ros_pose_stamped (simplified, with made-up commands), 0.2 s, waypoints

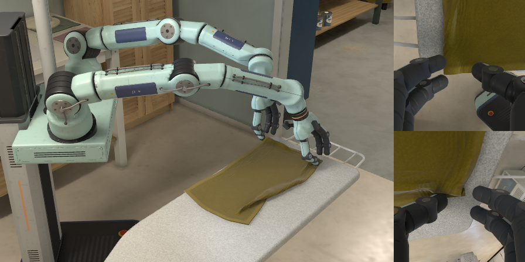R 931 -250 911, 45 -2 -89, 58 76 28, 32, tips 0 -28 176, 15 27 178, -15 27 178. L 763 -102 928, 12 -5 -99, -65 -76 -4, 33, tips 0 28 176, 15 -27 178, -15 -27 178. Camera 419 -1880 1950, 4 87 -49, 100 -5 0
right_pose: {position: {x: 0.9312, y: -0.2495, z: 0.9108}, orientation: {x: 0.336, y: 0.913, z: 0.071, w: 0.219}}
right_gripper: {position: 0.0321}
right_thumb: {thumb_x: 0.0000, thumb_y: -0.0276, thumb_z: 0.1763}
right_index: {index_x: 0.0152, index_y: 0.0271, index_z: 0.1780}
right_middle: {middle_x: -0.0152, middle_y: 0.0268, middle_z: 0.1779}
left_pose: {position: {x: 0.7635, y: -0.1017, z: 0.9282}, orientation: {x: 0.936, y: -0.345, z: 0.066, w: 0.005}}
left_gripper: {position: 0.0328}
left_thumb: {thumb_x: 0.0000, thumb_y: 0.0283, thumb_z: 0.1763}
left_index: {index_x: 0.0152, index_y: -0.0267, index_z: 0.1782}
left_middle: {middle_x: -0.0152, middle_y: -0.0272, middle_z: 0.1777}

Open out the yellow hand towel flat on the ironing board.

right_pose: {position: {x: 0.9355, y: -0.2535, z: 0.9092}, orientation: {x: 0.335, y: 0.911, z: 0.075, w: 0.230}}
right_gripper: {position: 0.0341}
right_thumb: {thumb_x: 0.0000, thumb_y: -0.0294, thumb_z: 0.1773}
right_index: {index_x: 0.0152, index_y: 0.0276, index_z: 0.1782}
right_middle: {middle_x: -0.0152, middle_y: 0.0269, middle_z: 0.1781}
left_pose: {position: {x: 0.7544, y: -0.1005, z: 0.9369}, orientation: {x: 0.937, y: -0.345, z: 0.048, w: 0.004}}
left_gripper: {position: 0.0331}
left_thumb: {thumb_x: 0.0000, thumb_y: 0.0289, thumb_z: 0.1769}
left_index: {index_x: 0.0152, index_y: -0.0270, index_z: 0.1783}
left_middle: {middle_x: -0.0152, middle_y: -0.0277, middle_z: 0.1779}
